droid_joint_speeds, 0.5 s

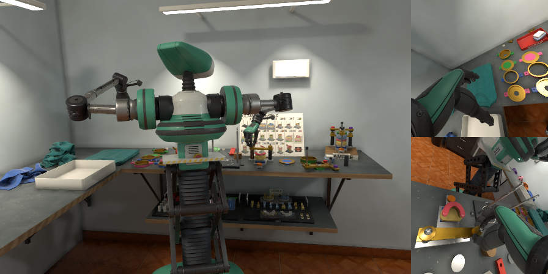R joints 99 80 -107 89 123 -95 -122, 363 -411 106, 1 1 -100, -61 79 1, 17, tips 16 32 123, 24 63 124, 6 65 125, -10 41 56, -21 41 52. L joints 86 94 -51 130 87 -82 37, 398 332 336, 0 1 -100, -100 -1 0, 96, tips 15 12 123, 21 -106 124, 4 -106 125, -13 -107 122, -28 -104 102. Torso joints 265. Base. Camera -1461 140 523, 97 -14 -19, -15 -99 -3

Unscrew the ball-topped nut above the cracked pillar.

[0.10, -0.23, -0.12, 0.12, -0.41, -0.35, -0.87, 0.98, -0.002, 0.002, -0.002, 0.000, 0.000, 0.000, 0.000, 0.000, 0.000, 0.000, 0.002, -0.001, -0.001, 0.002, -0.002, 0.00, 0.00, 0.00, 0.00, 0.00, -0.01, 0.00, 0.00, 0.000, 0.000, 0.000, 0.000, 0.000, 0.000, 0.000, 0.000, 0.000, 0.000, 0.000, 0.000, 0.000, 0.000, 0.000, -0.001, 0.000, 0.000, 0.000]
